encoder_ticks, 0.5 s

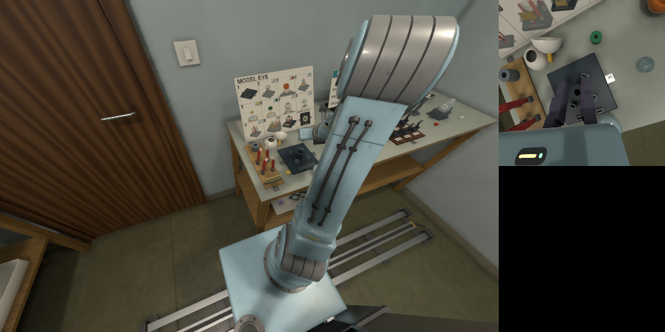R joints 35 15 -11 130 -80 -27 -110, 438 -275 125, 64 -14 -76, -23 -97 -2, 20. Torso joints 460. Base. Camera 12 158 601, 59 -22 -78, -35 -94 0
2447,2217,1927,3531,1133,1744,801,20,460,0,0,2048

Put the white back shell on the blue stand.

2200,2263,1712,3411,695,1720,1379,20,460,0,0,2048
